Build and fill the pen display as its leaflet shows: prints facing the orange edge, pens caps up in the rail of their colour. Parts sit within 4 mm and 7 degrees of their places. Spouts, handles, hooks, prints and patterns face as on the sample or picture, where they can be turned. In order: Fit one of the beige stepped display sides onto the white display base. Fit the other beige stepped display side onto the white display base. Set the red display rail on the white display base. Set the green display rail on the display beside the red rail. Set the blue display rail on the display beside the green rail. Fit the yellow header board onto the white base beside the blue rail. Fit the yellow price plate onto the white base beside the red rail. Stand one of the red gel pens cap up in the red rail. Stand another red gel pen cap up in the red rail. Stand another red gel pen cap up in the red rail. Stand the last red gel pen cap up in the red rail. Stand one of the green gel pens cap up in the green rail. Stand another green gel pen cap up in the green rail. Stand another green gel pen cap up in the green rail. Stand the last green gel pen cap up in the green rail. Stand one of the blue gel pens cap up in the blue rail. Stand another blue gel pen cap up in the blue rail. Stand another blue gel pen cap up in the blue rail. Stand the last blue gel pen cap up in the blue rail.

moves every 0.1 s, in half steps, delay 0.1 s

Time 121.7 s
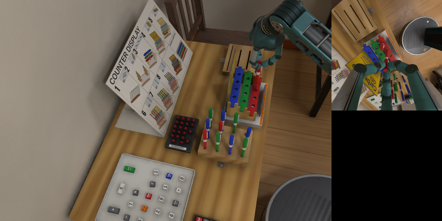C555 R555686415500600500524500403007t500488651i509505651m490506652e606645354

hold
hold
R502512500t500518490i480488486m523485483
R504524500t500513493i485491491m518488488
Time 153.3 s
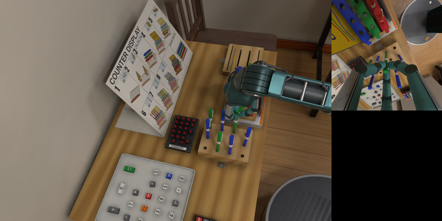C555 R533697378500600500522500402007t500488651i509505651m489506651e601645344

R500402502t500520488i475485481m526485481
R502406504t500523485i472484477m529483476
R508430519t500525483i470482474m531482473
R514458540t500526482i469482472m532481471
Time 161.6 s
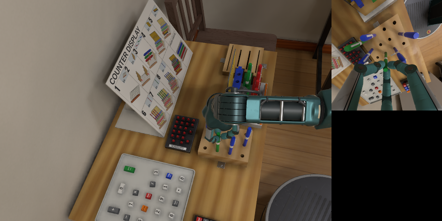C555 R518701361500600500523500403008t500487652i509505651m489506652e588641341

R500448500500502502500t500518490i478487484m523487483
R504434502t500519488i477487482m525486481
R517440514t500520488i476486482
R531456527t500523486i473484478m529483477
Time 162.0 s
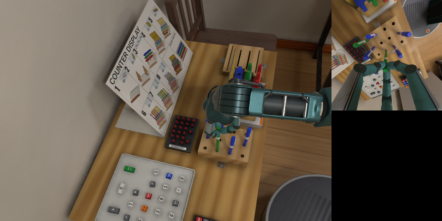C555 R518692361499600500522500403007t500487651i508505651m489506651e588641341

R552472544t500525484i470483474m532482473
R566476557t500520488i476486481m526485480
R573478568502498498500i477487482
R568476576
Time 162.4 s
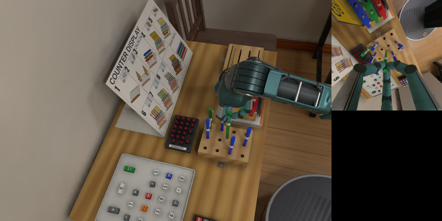C555 R528684370499600499522500403006t500487651i508505651m489506651e595644343

R560476583t500521487i475486480m527484478
R549476588500500500500i476486482m526484480
R536478594t500520488i477487482m525485480
R528478596m525485480
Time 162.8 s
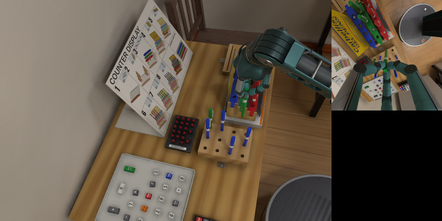C555 R542679388500600500523500403006t500487651i508505651m489506651e602645348

R520478593
R513482582
R508496559
R504512535
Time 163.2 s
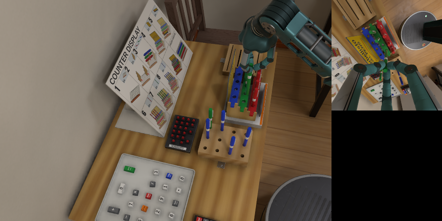C555 R546675405500600500523500403006t500487651i508505651m489506651e600644354

R502526514
R500530502
R500520498
hold
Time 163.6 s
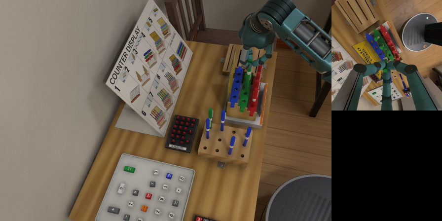C555 R547680409500600500523500403006t500487651i508505651m489506651e601644355

R500500500
R500500500500498500500
hold
R500500500500500500500i477487483m525484480
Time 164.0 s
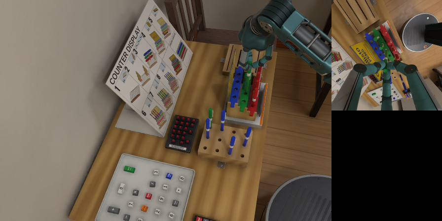C555 R546680409500600500524500403006t500487651i508505651m489506651e601644355

hold
Rm525484480
Rm525484480
Rm525484480
Rm525484480
R500504500m525484480
R498510498m525484480
R498518498m525484480
R500524500m525484480
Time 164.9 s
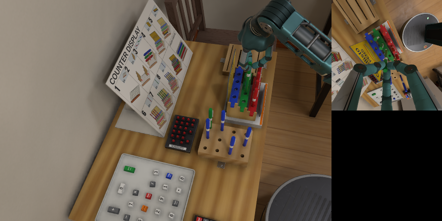C555 R546681409500600500524500403006t500487651i508505651m489506651e601644354

R500518500m525484480
Rm525484480
Rm525484480
Rm525483480
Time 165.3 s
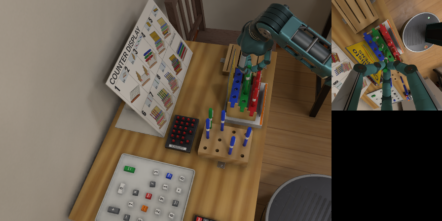C555 R546684409500600500524500403006t500487651i508505651m489506651e601644354

R500502500t500518490i480488486m522485483
R500514500t500513493i485491491m517488488
R500528500500500498500t500510495i489493494m513490491
R498548502498500496500t500508496i492495495m511491493
R496558502498500496500t500507496i493496496m509492494
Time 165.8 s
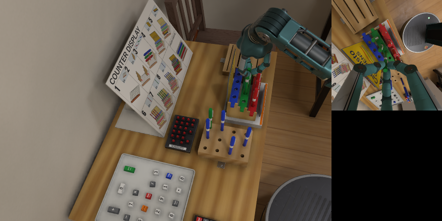C555 R546688409501600500524500403007t500487651i509505651m489506651e602644354

R498552502t500506497i495497497m507493495
R500538500500500498500t500505498i496497498m506494496
R500520500i497498498m506494496
Rm505494497
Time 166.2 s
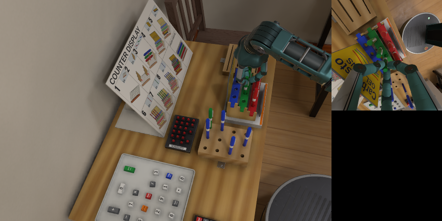C555 R546698410503600499524498403009t500486652i509505652m489506652e601644354

Ri498498499m505494497
Rt500505498m505495497
Rm505495497
Rt500503498i498499499m504496497
Rt500501499i499500499m501499499
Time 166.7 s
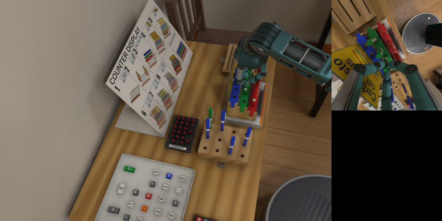C555 R546698410503600499524498403009t500486652i510506652m489507652e601644354

R500498500t500499500i501500500m499500500
Rt500499500i501501500m499501500
R500496500t500498500i502501500m499501500
R500484500t500498500i502501500m498501500
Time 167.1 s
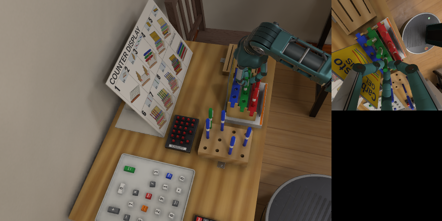C555 R546698410503600499524498403012t500484652i511506652m487508652e601644354

R500470500i502501500
R500458498i503502500
R497454492m499501500
R487464470i503502500
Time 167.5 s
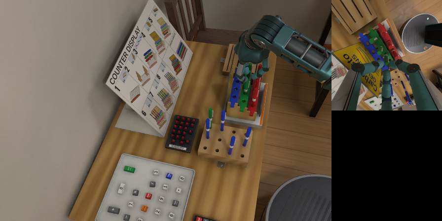C555 R546690409503600499524499403017t500483652i514508652m485508652e601644354

R476480445500500502500t500499501i502501501
R462492424
R447494412500500502500
R426494418500502502500
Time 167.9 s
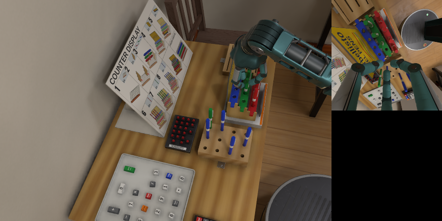C555 R540687397502600500524499403020t500482653i516509653m485509652e600644351

R412496434500502502500
R406498456
R408504472500500502500
R433520485
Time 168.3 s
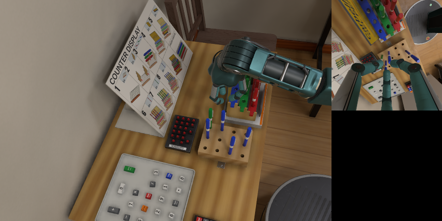C555 R522687385501600500523500403020t500482653i516509653m485509652e589641349

R463538492
R488550499
R498552500
R500546500
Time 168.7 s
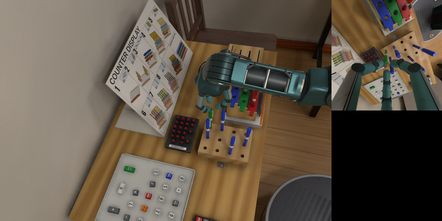C555 R514695384501600500523500403020t500482653i516509653m485509652e582637350

R500536500
R500520500
R500508500
hold
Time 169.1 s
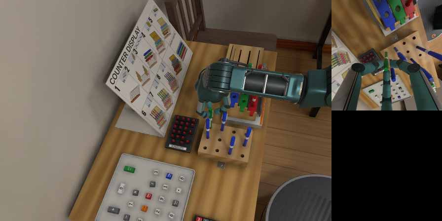C555 R514701384500600500523500403018t500482653i514508652m485509652e582637350

hold
Ri503502501
hold
Rt500504500i500500501m502499501
Rt500506500i497498501m504498501
R504504498t500506500m504498500
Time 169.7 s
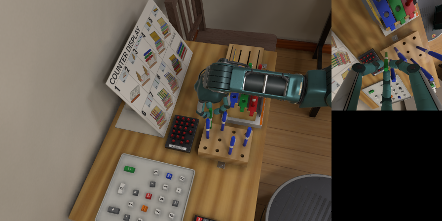C555 R514701384500600500523500403014t500485653i512507652m486508653e582637350

Rt500502499i499500500m502499499
Rt500510495i489494494m513493493
Rt500518489i479488485m523487484
R500498500t500520488i478487483m525486482
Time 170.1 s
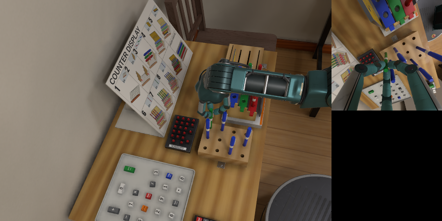C555 R515701384500600500523500403008t500488652i509505651m488507652e582637350

R500482500t500515491i483490488m519489487
R500460500t500516492i483490488m520488487
R500432500t500517491i481489487m522487486
R500410502t500517490i481489486m522487485
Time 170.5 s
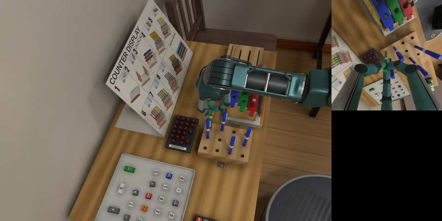C555 R515696384500600500523500403007t500488652i509505651m489507652e582638350

R500402502t500518489i480488485m523486483
R506410505t500520488i478487483m525485481
R525438515t500522486i475486480m528484478
R545464529t500523485i474485479m529483477
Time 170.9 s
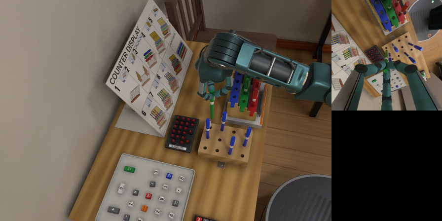C555 R516676385500600500523500403007t500488652i509505651m489507652e582637350

R572488544
R589496554t500518489i480488485m524486483
R596500559500498500500t500517491i481489487m522487485
R589502556
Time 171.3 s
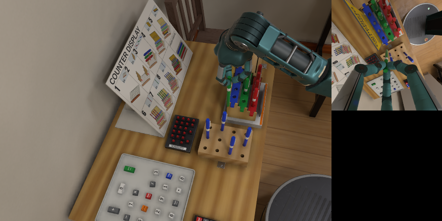C555 R533674395500600500523500403007t500488652i509505651m489507652e593642352

R570508542t500517490m522486484
R545514527
R521524514
R506530505i482490487m522487485
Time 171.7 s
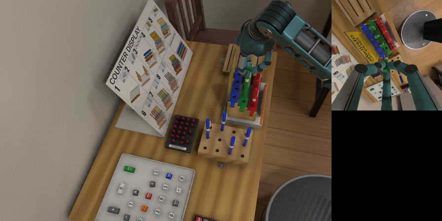C555 R544676401499600500524500403007t500488652i509505651m489507652e600644352

R502524500
hold
hold
hold
hold
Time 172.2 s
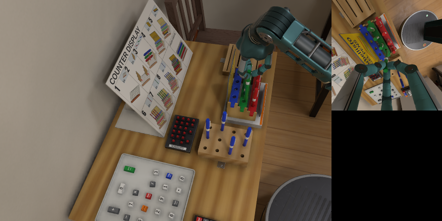C555 R544680401500600500524500403007t500488652i509505651m489507652e601644351

hold
Ri481489487m522486484
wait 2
R496504500m522486484
R492508501m522486484
R492508501m522486484
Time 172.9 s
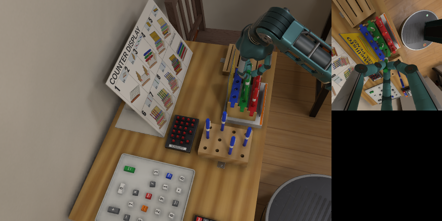C555 R544681401500600500524500403007t500488652i509505651m489507652e601644351

R496508500m522486484
R500514498m522486484
R502522498m522486484
R500516500m522486484
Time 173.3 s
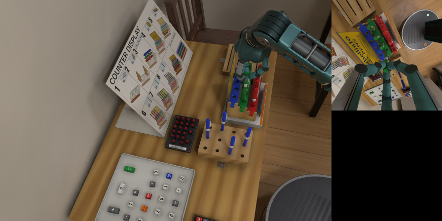C555 R543684401500600500524500403007t500488652i509505651m489507652e602644351

Rm522486484
Rm522486484
R500500500m522486484
R500502500t500515492i484491490m519487487
R502514500t500512494i488493493m515489490
R502528500498500498500t500510495i491495495m512491492
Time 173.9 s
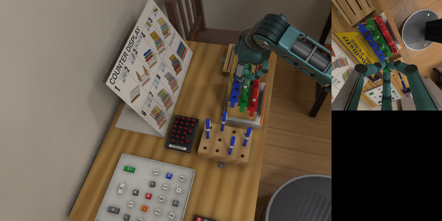C555 R543685401500600500524500403007t500488652i509505651m489507652e602645351

R502546502t500508496i493496496m510492494
R500558502498500496500t500507497i494497497m509493495
R502554500t500506497i495497497m508493495
R500536500i496498498m507494496
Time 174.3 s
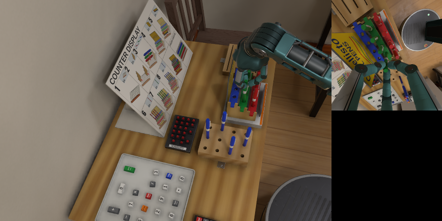C555 R543695402502600499524498403008t500487652i510506651m488507652e602645351

R502518500t500506497m506494496
Rt500505497i497498498m506494496
Rm506494496
Ri497499499m506494497
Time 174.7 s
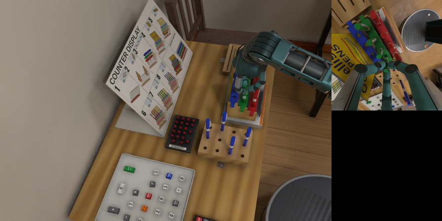C555 R543698402502600499524498403009t500487652i510506652m488507652e602645351

Rt500504498i498499499m504496497
Rt500501500i499500500m501499500
R500498500t500499500i501500500m499500500
Rt500499500
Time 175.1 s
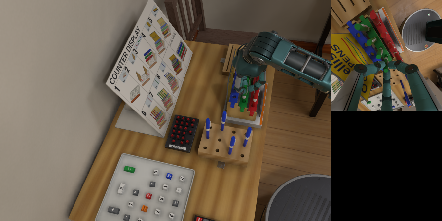C555 R543698402502600499524498403010t500487652i511506652m488507652e603645351

R500496500t500498500i502501500m499501500
R500484500t500498500i502501500m498501500
R498472498t500498500i502501500
R498470486t500498500i502501500
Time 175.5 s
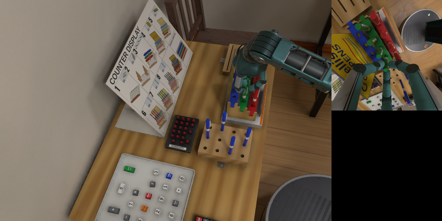C555 R543697402502600499524498403014t500484652i512507652m486508653e603645351

R497478470i502501500
R496490439t500499500i502501501
R495498415502500502500t500499500i502501501
R493504397
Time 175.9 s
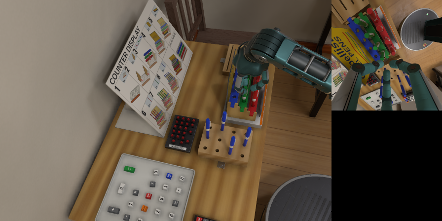C555 R543692395502600499524499403018t500482652i514508652m485509653e603645349

R492504390500502502500m499500500
R491504396
R493508413500502502500
R496520443
